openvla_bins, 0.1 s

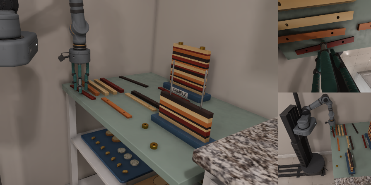R -296 -22 1249, -6 94 34, 94 17 -31, 44. Base. Camera 442, 5 -94 -34

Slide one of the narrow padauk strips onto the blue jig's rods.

128 130 129 128 128 128 89 128 128 128
